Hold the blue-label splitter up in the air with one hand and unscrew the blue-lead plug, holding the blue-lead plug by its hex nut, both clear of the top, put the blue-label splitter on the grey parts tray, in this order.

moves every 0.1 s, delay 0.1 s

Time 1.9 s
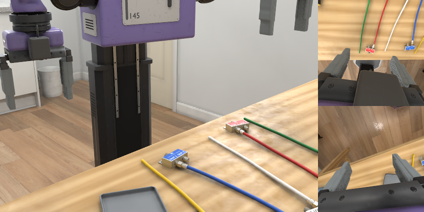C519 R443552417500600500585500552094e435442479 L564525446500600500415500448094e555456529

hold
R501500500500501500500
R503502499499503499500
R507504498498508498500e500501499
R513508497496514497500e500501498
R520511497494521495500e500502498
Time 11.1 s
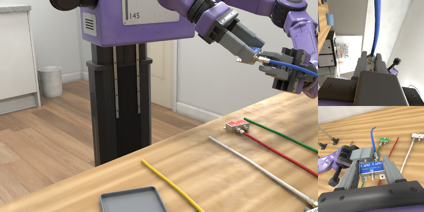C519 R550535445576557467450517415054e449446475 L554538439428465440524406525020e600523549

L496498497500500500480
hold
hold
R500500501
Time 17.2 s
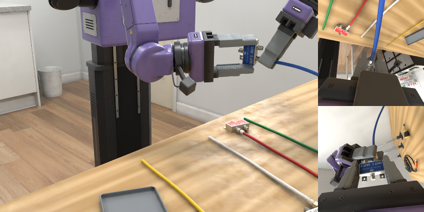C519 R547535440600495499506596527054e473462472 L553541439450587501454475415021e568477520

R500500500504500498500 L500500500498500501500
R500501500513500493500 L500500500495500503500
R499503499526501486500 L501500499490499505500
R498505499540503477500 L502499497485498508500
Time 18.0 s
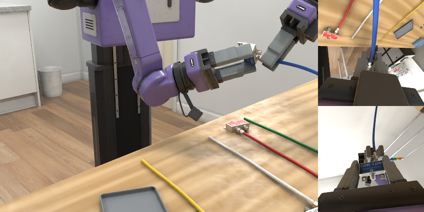C519 R547537440592466481536556575054e469475461 L554541438440578481460451422021e576473527

R499508502560506466500 L499498499478498512500
R500507503560506466500 L499498499478498513500
R501507505560506466500 L499498499478498513500
R502506506560506466500 L499498499478498513500
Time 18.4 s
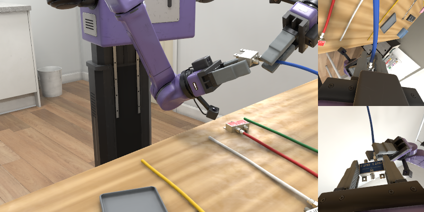C519 R547539441575458449549483585054e468488455 L553540438431562463470429436021e585473535

R503505507560506466500 L499498499478498513500
R503502507560506466500 L500498499478497513500
R504501508560506466500e478526487 L500497499479497512500
R504499508560506466500 L500498500479497512500
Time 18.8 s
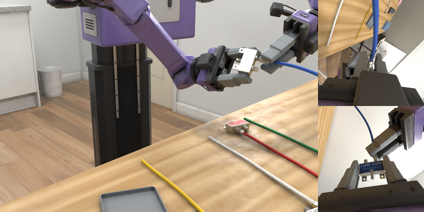C519 R548541443557478421535419548054e466496453 L553540437425541449483413455021e595481541

R504498507560506466500 L500498500478498512500
R504495506560506465500 L500498499478498513500
R504494505560506465500e465539491 L500498499478498513500
R503492504560506465500e463542494 L500497500478498513500
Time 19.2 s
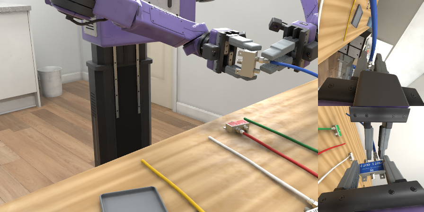C519 R549541445549515414500401483054e457505449 L553539437422518440496403476021e602494547

R502491503559506465500e461545497 L500497500478498513500
R501490502559506465500e461546501 L500497501478498512500
R501491500559506465500e463548506 L499498501478497513500
R500491498560506466500e464549511 L498498502478497513500
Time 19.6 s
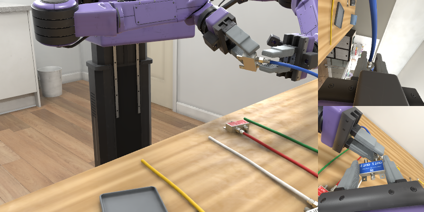C519 R550538446556547432465439429054e446518447 L553538437423493437510400500021e603508549

R499491497556505468500 L497498502479498512500
R499492497547504472500 L498498502483498510500
R499494497534503479500 L498498501487499507500
R499496498519502488500 L499499501
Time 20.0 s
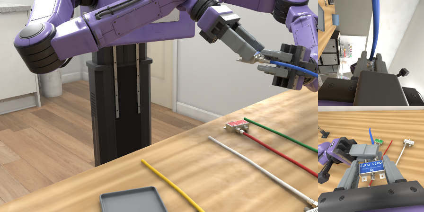C519 R550536445571558461450503413054e435533451 L553537437427470439521405521021e601520548

hold
L500500501499500501500
R500500501501501500500
hold
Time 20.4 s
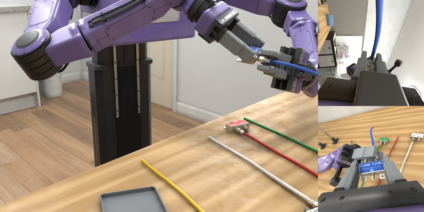C519 R550535445575557467450517415054e432537453 L553537438428465440524406525021e600523547

hold
hold
hold
R500500500 L500500500500500500479
R500500500499499501500
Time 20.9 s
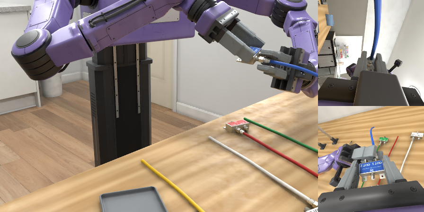C519 R550535445575558467449517416054e433537453 L553537438428465440524406525021e600523547

R500501501491499505500 L500500500503500498500
R501502502480498511500 L499501500507501496500
R501504503465496520500e518473488 L499501500513501493500
R501506503453495527500 L499501500517502490500
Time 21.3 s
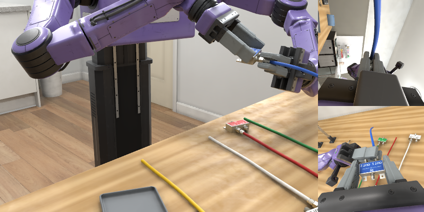C519 R550536445572558463449508414054e434535452 L553537438427468439523405523011e600522548

R501507502445494532500 L500501500520502489500
R500507500442493534500 L500502500521502488500
R499508498441493535500e535452494 L499502500522502488500
R498507497441493535500e536455499 L499502500522502488500
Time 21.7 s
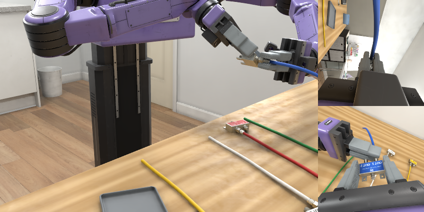C519 R550538446557550435460447425054e443522448 L553538438423489437512401504011e603511549

R497506495440494535500e536458503 L499502500522502488500
R497505494440494535500 L499502500522502488500
R497504493440494535500 L500502500522502488500
R496502493440494535500e532464512 L500502501522502488500
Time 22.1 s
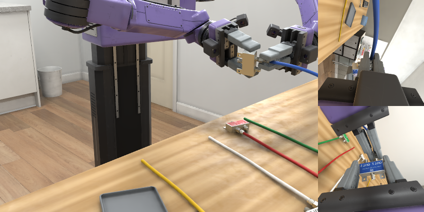C519 R550540445549519415494403475054e455508448 L552539438422515439498402479011e603498548

R496501492440494535500 L500502501521502488500
R496499492440494535500 L500502501521502488500
R497497492440494535500 L500502501521502488500
R497496493439494535500e519476514 L501502502522502488500
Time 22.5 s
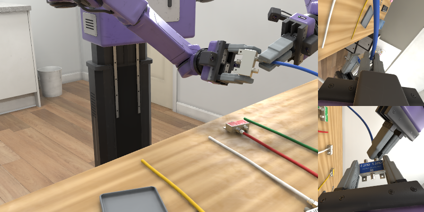C519 R548541443555481418530413540054e465497452 L552539438425539447484411457011e598484544

R498494493439494534500e512477511 L501502502522502488500
R498493494439494534500 L500502502522502488500
R498492495439495534500 L500502502522502487500
R499491496439495533500 L500502502522502487500
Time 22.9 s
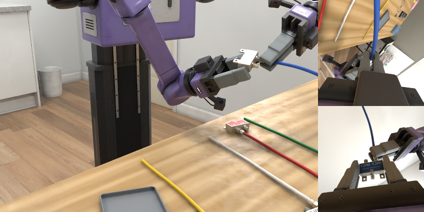C519 R547540441572459444548473583054e470489456 L553540438430559460473426438011e589474537

R500491498439494533500 L500501502522503487500
R501490499440494533500 L500501502522503487500
R501491500440494533500 L500501501522503487500
R502492501441494532500 L500501501521502487500
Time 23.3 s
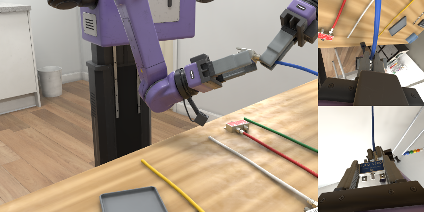C519 R547538440590463478539547579054e472478461 L553540439438576479462448424011e579471530

R501493502449495528500 L500501501518502489500
R501494502459496522500e505469527 L500501501514502491500
R501497501475497514500e501481516
hold
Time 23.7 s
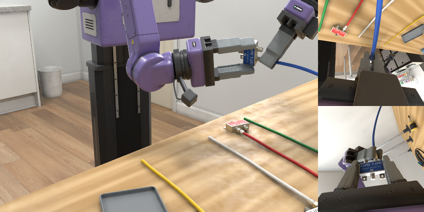C519 R548535441599489498511592538054e474465471 L553541439448586497455470416011e570475522

R500499500
R500499500499500500500 L499500500
hold
L499500501500500500500
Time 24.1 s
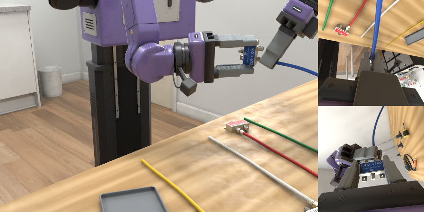C519 R548535441600495500505596528054e474463473 L553541439450587500454474415011e568477521

R500499500
hold
L500500500500500500510
hold
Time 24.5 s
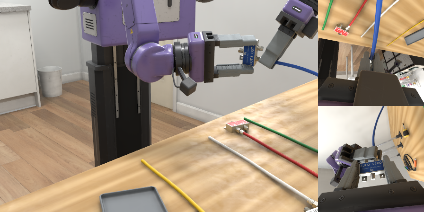C519 R548535441600495500505596527054e474463473 L553541439450587500454474415011e568476521

hold
hold
R500500500505501497500 L500499499499500501500
R499501499514502492500 L501499499495500503500
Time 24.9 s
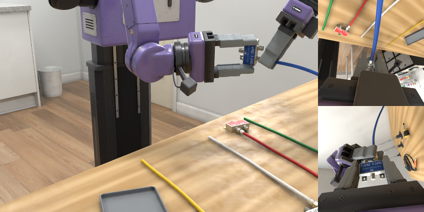C519 R548535441600495500505596527054e474463473 L553541439450587500454474415021e568476521

R499503499527504485500 L501499498490499505500
R498505498542505477500 L502500497485499508500
R498507499552505471500 L502500497481498510500
R498508499558506467500 L502499497479498512500
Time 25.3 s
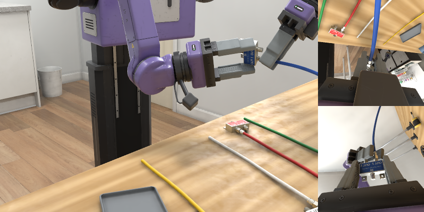C519 R548536440598479492522581554054e472467467 L554541439445583491457462418021e571474523

R498508499560506466500 L501498498478498512500
R499508501560506465500 L500498499478498513500
R499507502560506465500 L499498499478498513500
R500507504560506465500 L499498499478498513500
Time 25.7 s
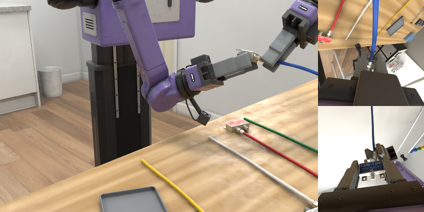C519 R547538440584459464546519587054e469482458 L554540438435570471465439429021e581472531

R501506505560506466500 L499498499479498513500
R503506506560506466500 L500498499479498512500
R503504507560506466500 L500498499479498512500
R504502508560506466500 L500498499478497512500
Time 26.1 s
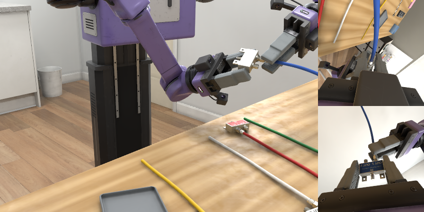C519 R548541442565465432545445571054e468492455 L554540437427552455476420445021e591477538

R503500508560506466500e476527486 L500498499478497513500
R504499507560506466500 L499498500478497513500
R504497507559505466500 L500498500478498513500
R504495506559505466500 L500497499478498513500
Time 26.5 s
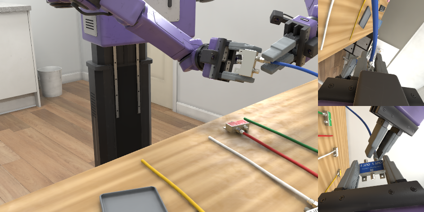C519 R549541444551497414518403515054e462500451 L553539437423530443490407465021e599488544

R503494505559506465500e463538490 L500497500478498512500
R503493504560506465500e463543494 L500497500478498512500
R502491503560506465500e463545498 L500497500478497512500
R501490501560506465500e462546502 L499498500478498513500
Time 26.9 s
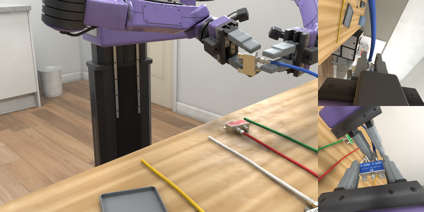C519 R550540446551534421480415451054e451511447 L553538437422505438503401488021e603501548

R500490500560506465500e462547506 L499498501478498513500
R500490498560506465500e463549511 L498498502478498513500
R499491497555505468500e468546514 L498498502480498512500
R499492497546504473500e474540515 L498498502483498510500
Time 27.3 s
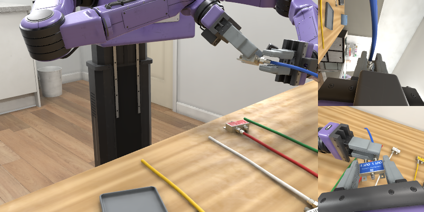C519 R550537446564556448453475415054e440526449 L553538437425480438516402512021e602514549

R498495497532503481500 L498498501488498507500
R499497499518502489500 L499499501493499504500
hold
hold
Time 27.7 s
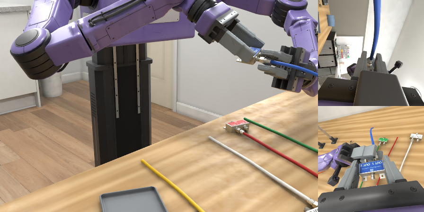C519 R550535445575557466449516415054e433536453 L553537437428466440523406525021e600522548

hold
hold
hold
R500500500500500500500 L500500500500500500479
R500500500499500501500
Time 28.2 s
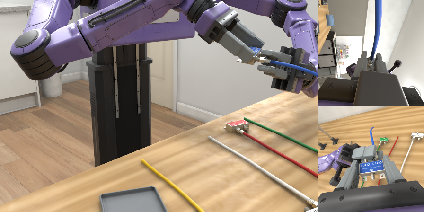C519 R550535445575557467449517415054e432537453 L553537438428466440524406525021e600523547

R501501501491499505500 L500500500503500498500
R501502501481498511500 L499500500507501496500
R501504502465496520500 L499500500512501493500
R501506503453495527500e527459486 L499501501517502491500
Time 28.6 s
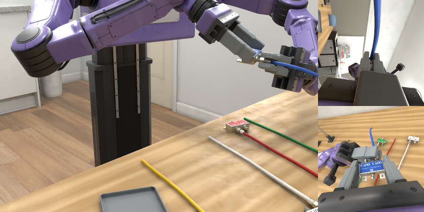C519 R550536445572558461449504414054e433535452 L553538437427470439522405521011e600522548

R500507502445494532500e534454488 L499501500520502489500
R500508500441494534500e536453491 L500502500522502488500
R499508498441494535500e537454495 L500502500522502488500
R498507497440494535500 L500502500522502488500
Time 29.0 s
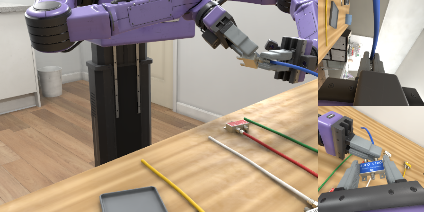C519 R550538446556546432464440429054e442521448 L553538438423492437510401500011e603511549

R497506495440494535500 L500502500522502488500
R496505494440494535500 L500502500521502488500
R496504493440494535500e534463510 L500502500521502488500
R496503493440494535500 L500502501521502488500
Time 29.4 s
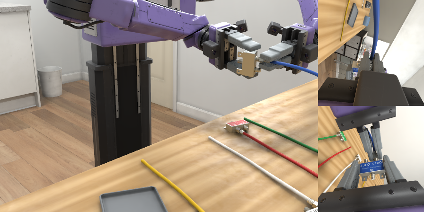C519 R549540445549513414498401484054e455507448 L553539438422518440496403476011e603497548

R496501492440494535500 L501502501522502488500
R496499492440494535500 L501502501522502488500
R496497492440495535500e523473515 L501502502522502488500
R496496493440495534500e519476514 L501502502521502488500
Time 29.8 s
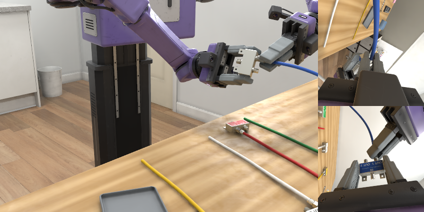C519 R548541443557477421534419548054e465496452 L553539438425542449483413454011e597484543

R497494493440495534500e513477512 L501502502521502488500
R497493494440495533500 L501502502522502488500
R498492495440494533500 L501502502522502487500
R498492496440494533500 L501501502522502487500
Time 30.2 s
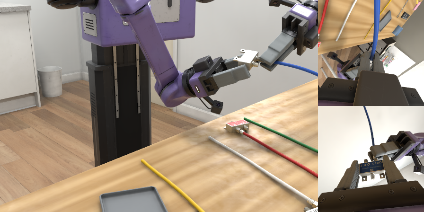C519 R547540441575458448549483585054e470489457 L553540438431561462472429436011e589475537

R499491498440494533500 L500501502522502487500
R500491499440495533500 L500501501522503487500
R501491500439495533500 L500501502522503487500
R501492501441494532500 L500501501521503487500
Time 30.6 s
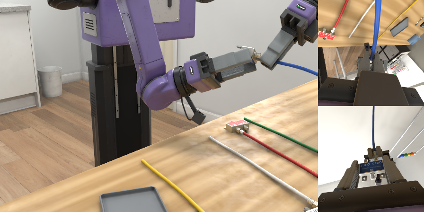C519 R547537440592467481536555575054e472478462 L553540439439577481461451422011e579472530

R501493501449494528500e506462531 L500500501518502489500
R501495502459496522500e498469522 L500500501514501491500
R500497501475497514500e494481510 L500500501509501494500
R500498501487499507500
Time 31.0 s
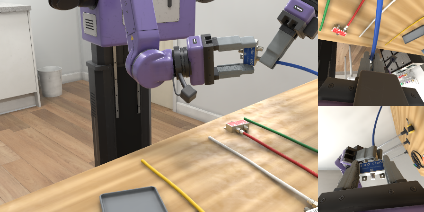C519 R548535441600491498509594534054e474465471 L554541439449586498455472415011e570476522

hold
R500500500499500500500 L500500500
hold
hold
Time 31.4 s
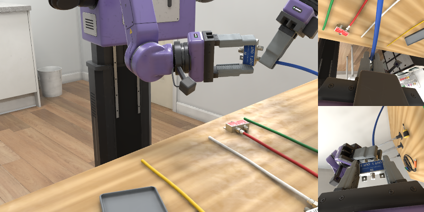C519 R547535441600495499505596527054e473462472 L554541439450587501454475415011e568477520

hold
L500500500500500500510
hold
hold
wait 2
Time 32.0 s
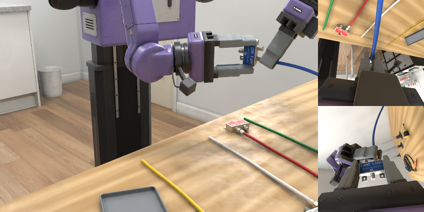C519 R548535441600495499505596527054e473462472 L554541439450587501454475415011e568477520

hold
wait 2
R499500500505501497500 L500499500498500501500
R499501499514502493500 L500499499495500503500
R498503499528503485500 L501499498490499506500
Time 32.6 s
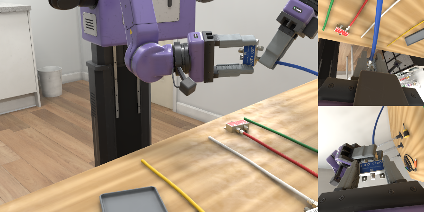C519 R547535441600495499505596528054e473462472 L554541439450587501454474415021e568477520

R498505498542504477500 L502499497485499509500
R498506498552505470500 L503500497481498511500
R498507498558506467500 L502499498479498512500
R499508499559507466500 L501499498478498512500
